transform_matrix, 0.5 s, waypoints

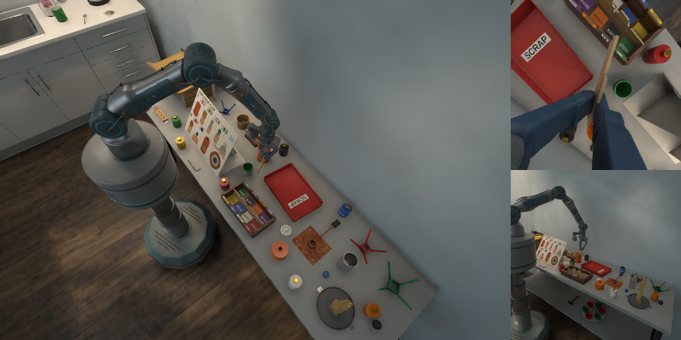R 409 -466 1021, -9 -2 -100, -15 99 -1, 3. Base. Camera -246 -814 2090, 45 28 -85, 55 -84 2
matrix: -0.984 -0.154 -0.089 0.409 -0.153 0.988 -0.020 -0.466 0.091 -0.006 -0.996 1.021; gripper: 0.003
base: 0.000 0.000 0.000

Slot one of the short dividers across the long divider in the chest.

matrix: -0.960 0.268 -0.088 0.257 0.267 0.964 0.021 -0.459 0.090 -0.004 -0.996 0.954; gripper: 0.000
